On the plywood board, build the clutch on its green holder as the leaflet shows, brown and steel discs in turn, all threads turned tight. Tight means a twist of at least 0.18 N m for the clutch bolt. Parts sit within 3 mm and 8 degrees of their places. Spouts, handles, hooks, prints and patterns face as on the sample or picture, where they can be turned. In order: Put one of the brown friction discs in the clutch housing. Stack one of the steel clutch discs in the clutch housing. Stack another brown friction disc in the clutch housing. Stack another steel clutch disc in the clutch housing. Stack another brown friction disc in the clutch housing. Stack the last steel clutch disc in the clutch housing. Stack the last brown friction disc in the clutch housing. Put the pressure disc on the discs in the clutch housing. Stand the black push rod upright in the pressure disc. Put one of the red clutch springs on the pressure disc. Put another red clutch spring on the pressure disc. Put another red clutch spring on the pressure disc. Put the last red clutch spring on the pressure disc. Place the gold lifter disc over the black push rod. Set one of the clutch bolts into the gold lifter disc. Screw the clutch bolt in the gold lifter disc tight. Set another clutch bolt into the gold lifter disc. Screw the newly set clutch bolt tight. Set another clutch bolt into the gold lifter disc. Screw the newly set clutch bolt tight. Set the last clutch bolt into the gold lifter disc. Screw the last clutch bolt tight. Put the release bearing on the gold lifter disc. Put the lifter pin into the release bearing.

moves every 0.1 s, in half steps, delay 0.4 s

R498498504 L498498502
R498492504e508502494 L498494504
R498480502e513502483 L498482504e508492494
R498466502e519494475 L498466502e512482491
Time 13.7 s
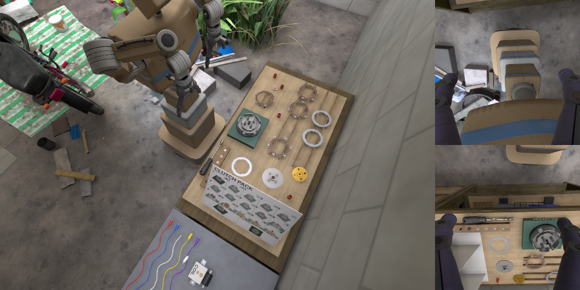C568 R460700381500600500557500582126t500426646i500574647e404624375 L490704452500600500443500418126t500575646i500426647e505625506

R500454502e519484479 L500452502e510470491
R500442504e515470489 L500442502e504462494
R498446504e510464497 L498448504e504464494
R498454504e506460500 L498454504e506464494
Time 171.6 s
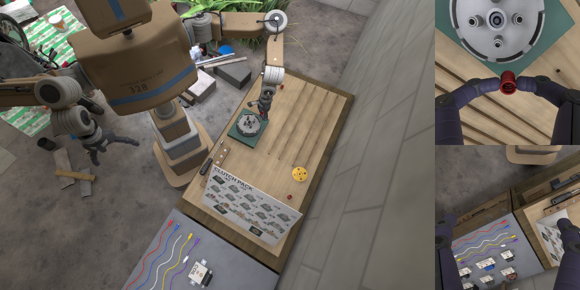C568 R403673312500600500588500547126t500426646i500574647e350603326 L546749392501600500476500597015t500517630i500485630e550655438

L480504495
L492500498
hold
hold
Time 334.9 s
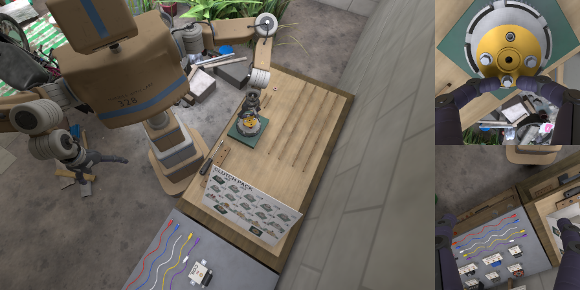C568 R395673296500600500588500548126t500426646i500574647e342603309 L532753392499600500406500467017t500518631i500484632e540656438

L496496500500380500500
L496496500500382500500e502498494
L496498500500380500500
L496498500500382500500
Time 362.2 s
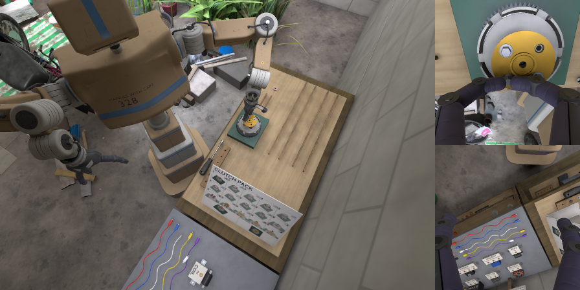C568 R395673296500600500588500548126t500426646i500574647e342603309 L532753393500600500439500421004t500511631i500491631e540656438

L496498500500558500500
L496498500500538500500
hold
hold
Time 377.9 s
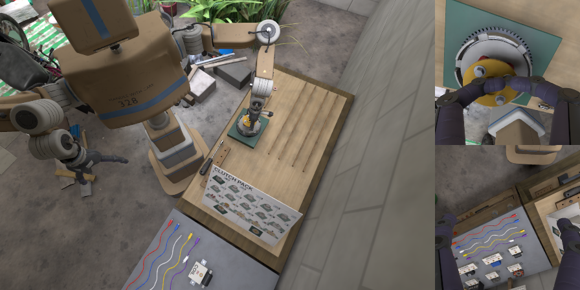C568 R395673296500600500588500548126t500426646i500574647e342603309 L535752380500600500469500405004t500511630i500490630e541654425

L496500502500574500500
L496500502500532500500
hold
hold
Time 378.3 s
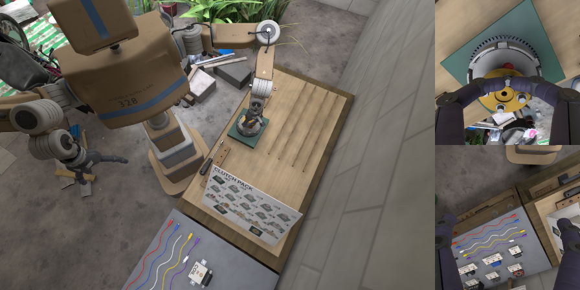C568 R395673296500600500588500548126t500426646i500574647e342603309 L535752380500600500412500453004t500511630i500490630e541654424

L496500502500498500500t500493495i500512493
L496500502500494500500t500497498i500504498
L496498502500484500500t500501500i500499500
L496498502500468500500t500504500i500497500
L496498502500434500500t500506500i500495500
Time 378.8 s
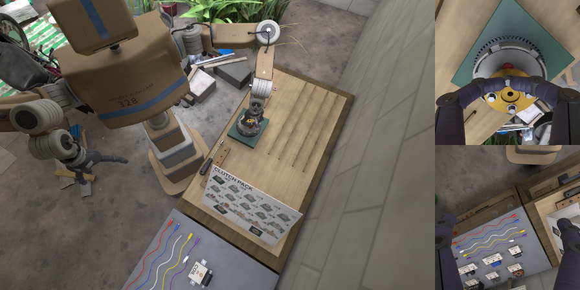C568 R395673296500600500588500548126t500426646i500574647e342603309 L535752379500600500401500484004t500511630i500490630e541653424

L498498502500402500500i500494500
L498496502500384500500i500496500
L496496502500380498500
L496496502500382498500
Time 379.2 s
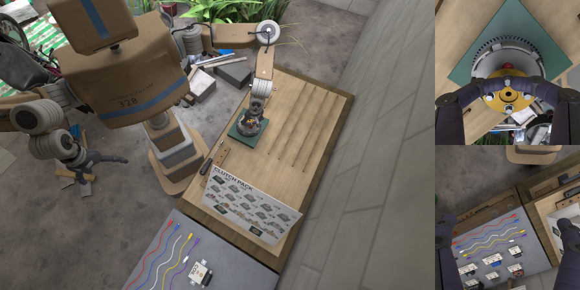C568 R395673296500600500588500548126t500426646i500574647e342603309 L535752380500600500404500472006t500512630i500489630e541654424

L496496502500382500500e502502498
L496496500500382500500
L496496498500380500500
L496498500500382500500
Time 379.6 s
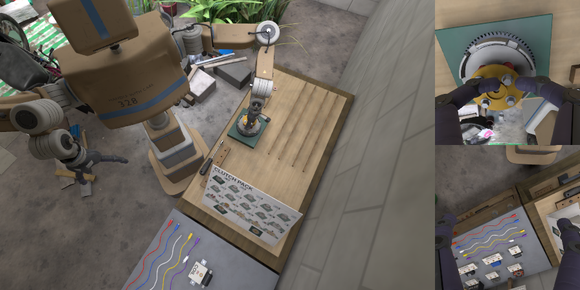C568 R395673296500600500588500548126t500426646i500574647e342603309 L535752380500600500450500413016t500517630i500484630e541656426

L496498502500384500500
L496496502500384500500
L496496500500382500500e502500492
L496498498500380500500
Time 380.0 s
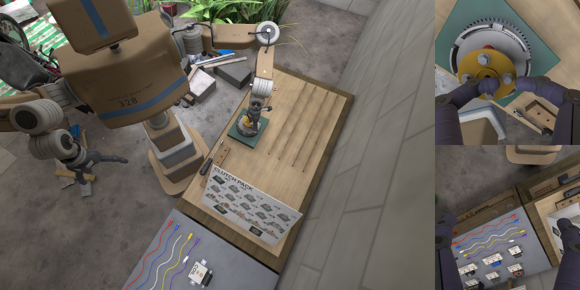C568 R395673296500600500588500548126t500426646i500574647e342603309 L534752380500600500523500403016t500517630i500484630e541657426

L498496498500382500500
L498496500500382500500
L498496500500380500500
L498498500502382500500
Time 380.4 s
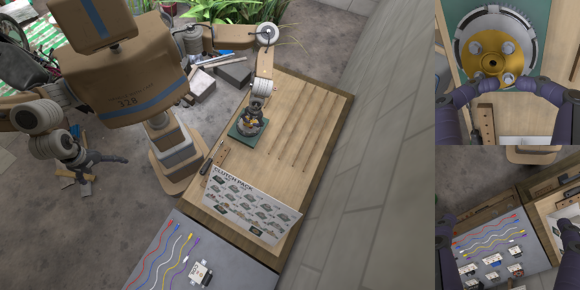C568 R395673296500600500588500548126t500426646i500574647e342603309 L534752380500600499588500452016t500517630i500484630e541658427

L498498500502382500500e500504494
L496496500500382500500
L498496500500382500500
L498496502500382500500e500502498
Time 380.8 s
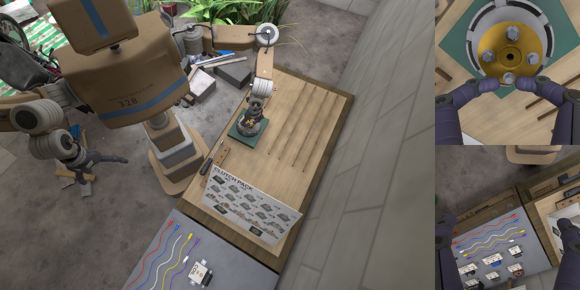C568 R395673296500600500588500548126t500426646i500574647e342603309 L534752380500600499594500534016t500517630i500484630e541659427

L498498500500380500500
L498496500500384498500
L498496502500392500500
L498496502500430500500
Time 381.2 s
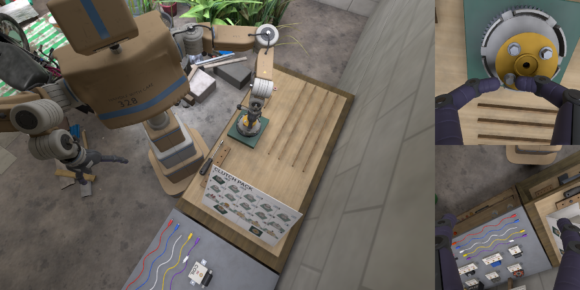C568 R395673296500600500588500548126t500426646i500574647e342603309 L534752379500600500527500596016t500517630i500484630e541660427

L498498502500472500500
hold
hold
Lt500494500i500505500
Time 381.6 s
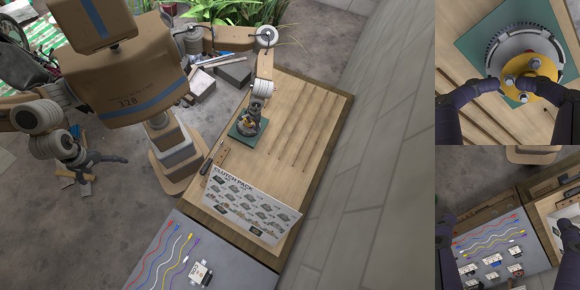C568 R395673296500600500588500548126t500426646i500574647e342603309 L535752379500600500447500585016t500517630i500484630e541661427

hold
Li500505500
Lt500501500i500505500
Li500505500
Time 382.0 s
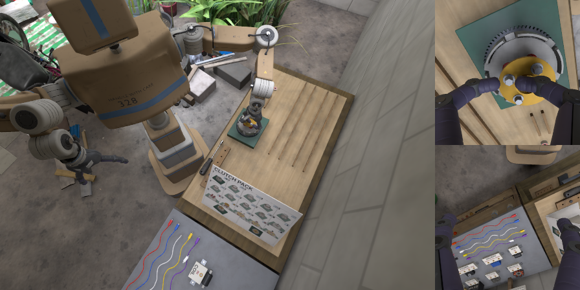C568 R395673296500600500588500548126t500426646i500574647e342603309 L535752379500600500437500577016t500517630i500484630e541662427

Li500505500
Li500505500
Lt500496498i500504497
L496496502500508500500i500504497
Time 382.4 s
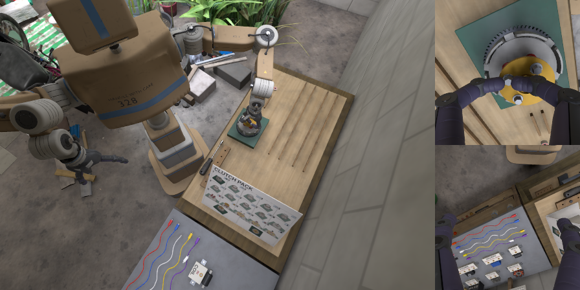C568 R395673296500600500588500548126t500426646i500574647e342603309 L535752379500600500437500577006t500513630i500490631e541662427

L494498502500548500500t500495498i500505496e500496494
L496498500500592500500t500495498i500507496
L496498500500616500500i500508496
L496498500500620498500t500495497i500509495
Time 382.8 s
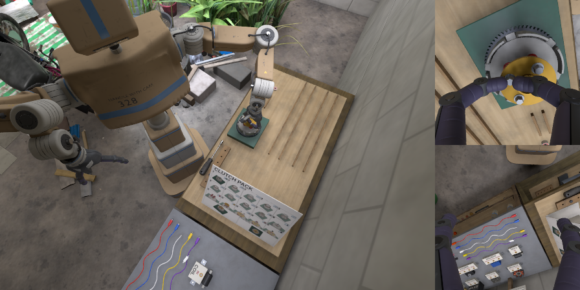C568 R395673296500600500588500548126t500426646i500574647e342603309 L535752379500600500437500578005t500513630i500492631e541662427

L496498500500622500500t500494497e502488492
L498498500500620500500i500510494
L498498500500624500500
L498498500498620500500t500492496i500511493
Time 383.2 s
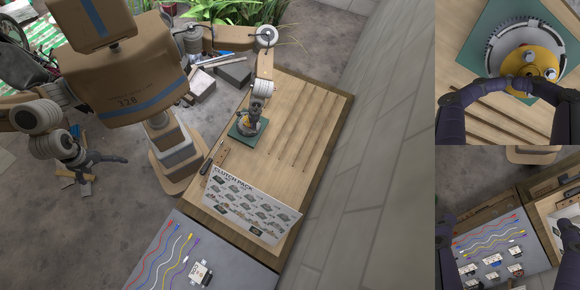C568 R395673296500600500588500548126t500426646i500574647e342603309 L534752379500600500497500600004t500513630i500492631e541661427

L498498500498622500500
L498498500500622500500t500491495i500513492
L498498498500622500500
L498496498500622500500i500515491e500490494
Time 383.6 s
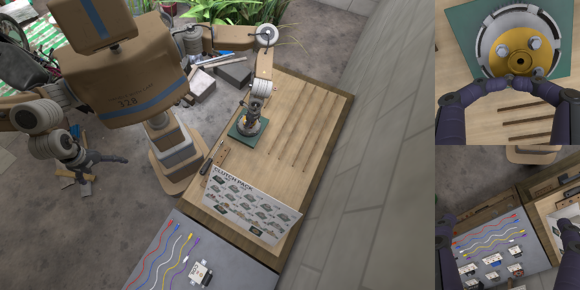C568 R395673296500600500588500548126t500426646i500574647e342603309 L534752380500600500574500567004t500513630i500492631e541659426

L498496498498620500500
L498498498498620500500t500490494i500516490
L498498496500620500500
L498498496500622498500e500494492
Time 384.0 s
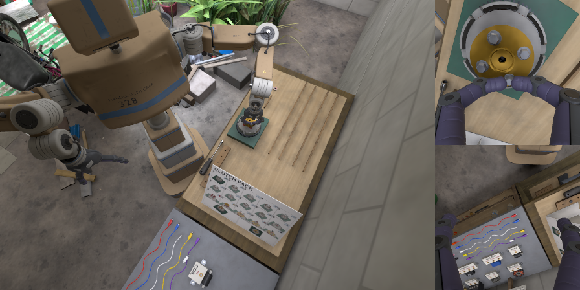C568 R395673296500600500588500548126t500426646i500574647e342603309 L534752380500600500599500485004t500512630i500492631e541659427

L498498496498624500500
L496496496498622500500
L496496496500622500500e501490488
L496498496500622500500
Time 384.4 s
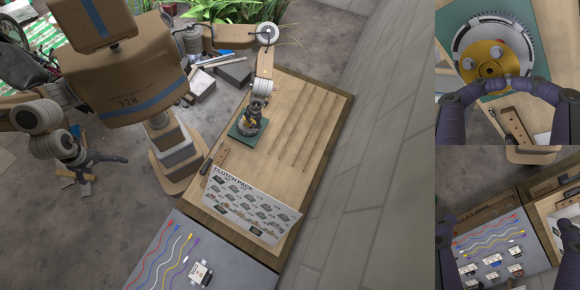C568 R395673296500600500588500548126t500426646i500574647e342603309 L534752380500600501553501415004t500512630i500491631e541658427

L496498496500622500500
L496496498498622500500
L496498498498620500500e498490492
L496498498500612500500
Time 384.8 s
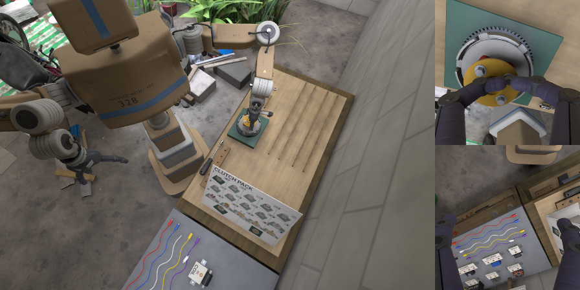C568 R395673296500600500588500548126t500426646i500574647e342603309 L535752380500600501469501405004t500512630i500491631e541656426

L496496498500572500500
hold
hold
L494498500500500500500
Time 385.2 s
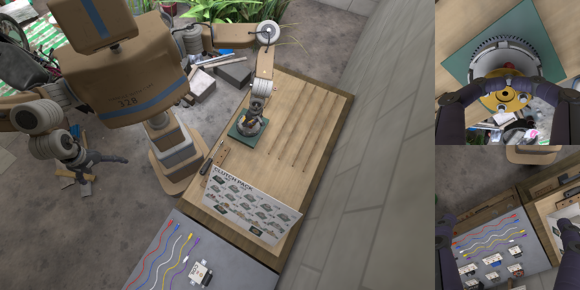C568 R395673296500600500588500548126t500426646i500574647e342603309 L535752380500600500407500462004t500512630i500491631e541655425

Lt500493496i500513492
L496496500500498500500t500498499i500505498
L496498500500494500500t500501500i500499500
L496498500500484500500t500504500i500497500
L496498500500468500500t500506500i500494500
L496498502500434500500i500492500
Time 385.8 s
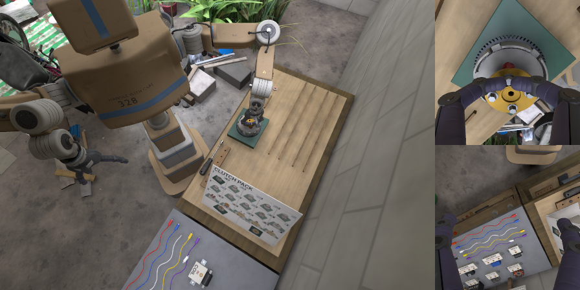C568 R395673296500600500588500548126t500426646i500574647e342603309 L535752380500600500401500484004t500512630i500491631e541654425

L496496502500402500500t500502500
L496496502500386500500i500497499
L496498502500382500500t500499500
L496498502500380500500e502504498
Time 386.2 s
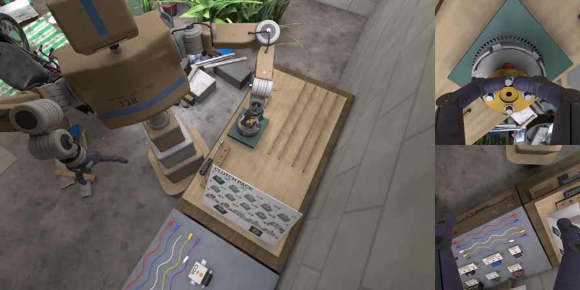C568 R395673296500600500588500548126t500426646i500574647e342603309 L535752380500600500403500476008t500514630i500490631e541654425

L496496502500380500500i500501500
L496496500500380500500
L496498502502384500500
L496498500502384500500
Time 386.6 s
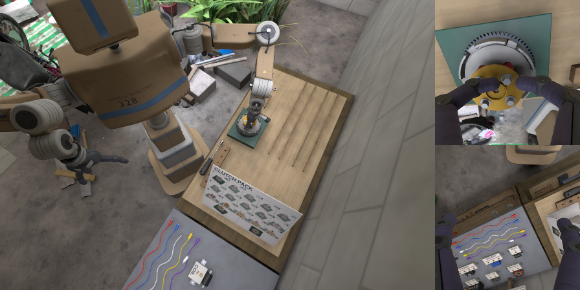C568 R395673296500600500588500548126t500426646i500574647e342603309 L535752380499600500450500414017t500517630i500483631e541656426

L496496500500384498500e502500492
L496496500500380498500
L496496500500382500500
L498496500500382500500
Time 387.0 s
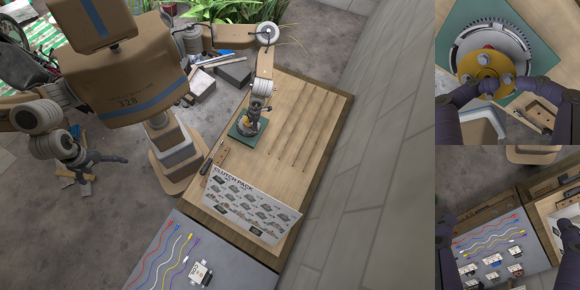C568 R395673296500600500588500548126t500426646i500574647e342603309 L534752380499600500523500403016t500517630i500484631e541657427

L498496500500380500500
L498496500500382500500
L498498500500382500500e500504496
L498498500500380500500
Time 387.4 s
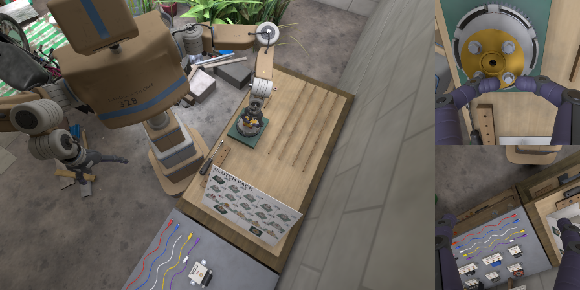C568 R395673296500600500588500548126t500426646i500574647e342603309 L534752380500600500587500451016t500517630i500484631e541658427

L496496498500380500500
L496496500500380500500
L498496500500382500500e500502496
L500498502500380500500
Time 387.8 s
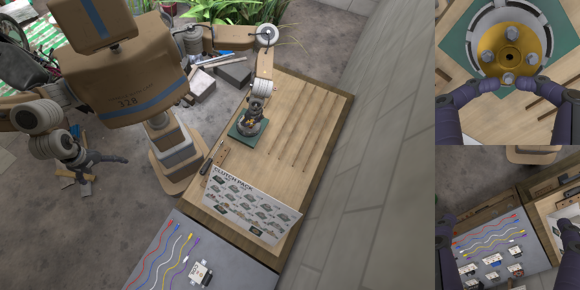C568 R395673296500600500588500548126t500426646i500574647e342603309 L534752380500600500590500543016t500517630i500484631e541659427

L498498500500380500500
L498498502500382500500
L498496500500388500500
L498496502500426500500
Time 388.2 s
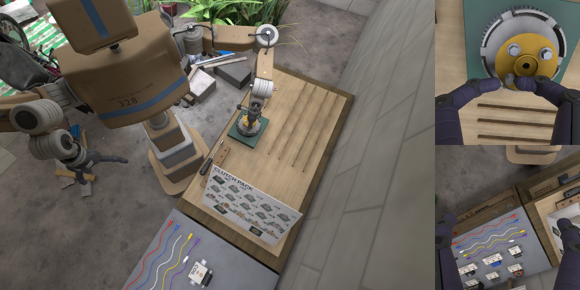C568 R395673296500600500588500548126t500426646i500574647e342603309 L534752379500600500527500596016t500517630i500484631e541660427

hold
hold
hold
Lt500495500i500505500
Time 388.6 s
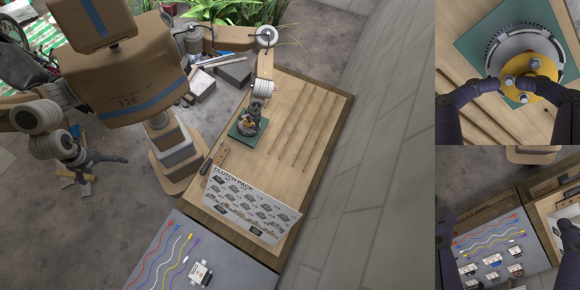C568 R395673296500600500588500548126t500426646i500574647e342603309 L535753379500600500447500585016t500517630i500484631e541662427

hold
Li500505500
Lt500499500i500505500
Lt500502500i500505500
Li500505500
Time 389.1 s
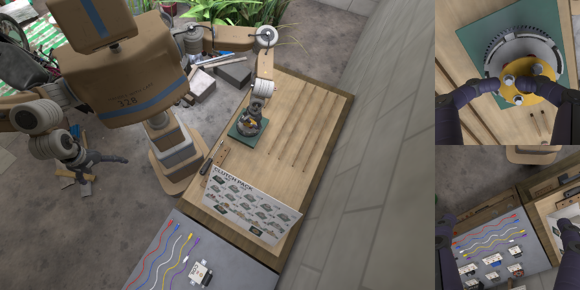C568 R395673296500600500588500548126t500426646i500574647e342603309 L535752379500600500437500577014t500516630i500485631e541662428

Lt500498498i500502498
Lt500496498i500504497
L496498502500526498500t500495498i500505497e501490490
L496496500500572498500i500506497
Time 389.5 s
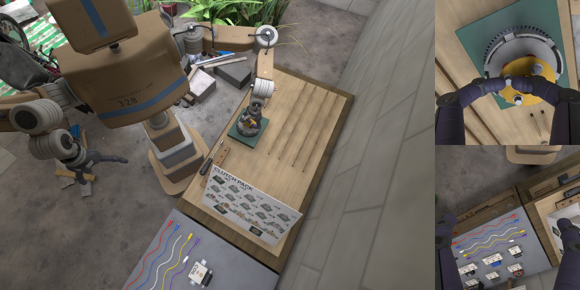C568 R395673296500600500588500548126t500426646i500574647e342603309 L535752379500600500437500577006t500513631i500491631e541662428

L496496500500608500500t500495498i500507496
L496498500500618500500i500508496
L496498500500620500500t500494497i500509495
L498498500500622500500
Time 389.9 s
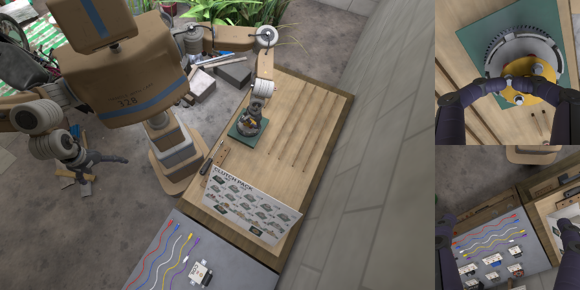C568 R395673296500600500588500548126t500426646i500574647e342603309 L535752379500600500441500581005t500513630i500492630e541661427

L498498500500622500500t500493496i500510494
L498498500500620500500e500494496
L498498500500622500500t500492496i500512493
L498498500500622500500
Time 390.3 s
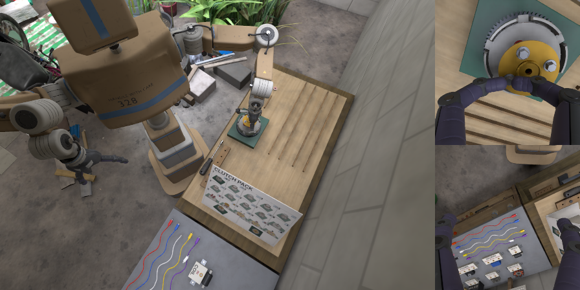C568 R395673296500600500588500548126t500426646i500574647e342603309 L534752379500600500507500600004t500513630i500492631e541660427

L498498498498622500500t500491495i500513492e502492492
L498498498498622500500i500514491
L498498498498624500500t500490494i500515490
L498498498500624500500
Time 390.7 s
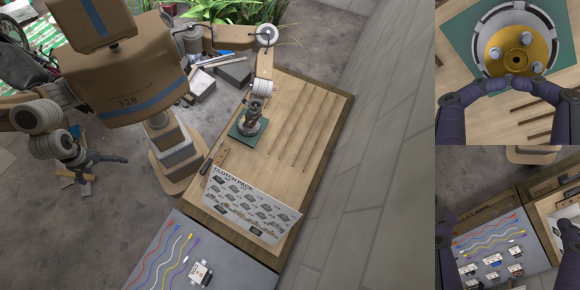C568 R395673296500600500588500548126t500426646i500574647e342603309 L534752380500600500587500549004t500512630i500492631e541659427

L498498496500620498500
L498498496498622498500e501492490
L498496496498624500500
L496496496500622500500
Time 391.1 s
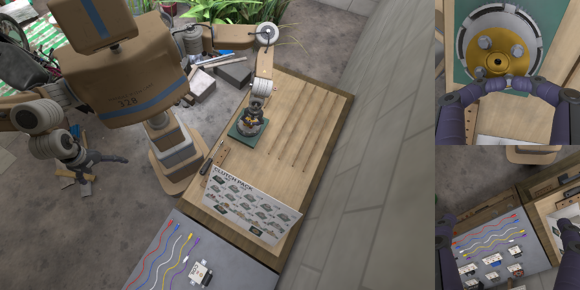C568 R395673296500600500588500548126t500426646i500574647e342603309 L534752380499600500593501464004t500512630i500492631e541658427

L496498496500622500500
L496498496500622500500
L496496498498620500500e502490494
L496496498498620500500
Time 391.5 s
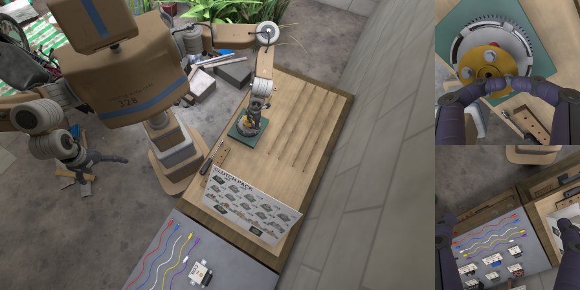C568 R395673296500600500588500548126t500426646i500574647e342603309 L535752380500600500533500406004t500512630i500491631e541657426

L496498498500622500500
L496498498500622500500
L496496498500598500500
L496496500500548500500
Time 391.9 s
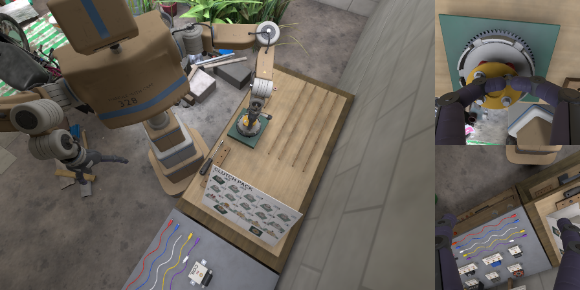C568 R395673296500600500588500548126t500426646i500574647e342603309 L535752380500600500450500414004t500512630i500491631e541656426

hold
hold
L496496500500498500500t500493495i500513492
L496496500500494500500t500497499i500505498
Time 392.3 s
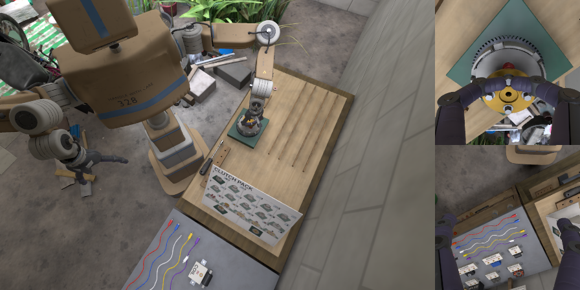C568 R395673296500600500588500548126t500426646i500574647e342603309 L535753380500600500404500471004t500512630i500491631e541655425

L496498500500484500500t500501500i500499500
L496498500500468500500t500504500i500497500
L496498502500434500500t500506500i500495500
L496498502500400500500i500492500e502500500
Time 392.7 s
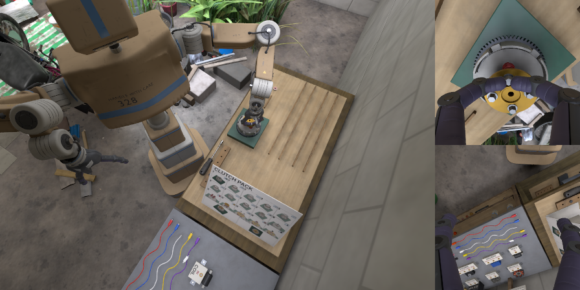C568 R395673296500600500588500548126t500426646i500574647e342603309 L535752380500600500401500483004t500512630i500491631e541654425

L496498502500386500500t500502500i500494500
L496496502500384500500i500497500
L496496502500382500500
L496496502500380498500t500499500
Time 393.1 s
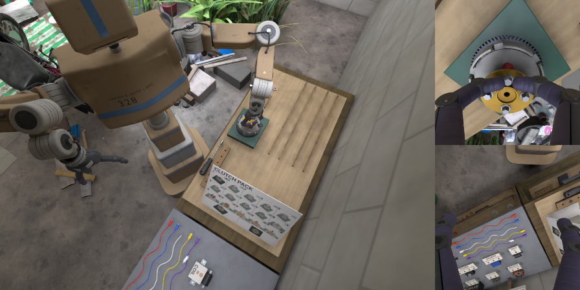C568 R395673296500600500588500548126t500426646i500574647e342603309 L535753380500600500409500459010t500515630i500489631e541655425

L496496500500382498500
L496496500500380500500e502502494
L496498500500382500500
L496496500500382500500
